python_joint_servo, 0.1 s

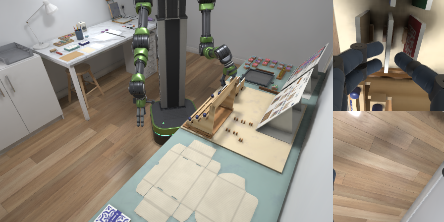R joints 10 54 21 2 -104 3, 692 -326 42, 19 -3 -98, 96 -22 19, 126, tips 0 -75 146, 12 74 147, -12 74 147. L joints -1 10 106 -28 -86 -139, 561 260 120, 1 0 -100, 71 71 0, 13, tips 0 16 145, 12 -15 147, -12 -15 146. Torso joints 603. Base. Camera 1759 -322 914, -78 11 -61, 16 99 -3
right.servo_j([0.176, 0.935, 0.371, 0.033, -1.809, 0.047])
right.gripper.move(0.126)
right.move_thumb(0.000, -0.075, 0.146)
right.move_index(0.012, 0.074, 0.147)
right.move_middle(-0.012, 0.074, 0.147)
left.servo_j([-0.026, 0.171, 1.843, -0.487, -1.492, -2.419])
left.gripper.move(0.013)
left.move_thumb(0.000, 0.016, 0.145)
left.move_index(0.012, -0.015, 0.147)
left.move_middle(-0.012, -0.015, 0.146)
torso.move(0.603)
base.move(0.000, 0.000, 0.000)

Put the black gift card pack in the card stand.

right.servo_j([0.176, 0.935, 0.370, 0.033, -1.809, 0.047])
left.servo_j([-0.027, 0.163, 1.801, -0.491, -1.457, -2.400])
left.gripper.move(0.014)
left.move_index(0.012, -0.014, 0.147)
left.move_middle(-0.012, -0.014, 0.147)
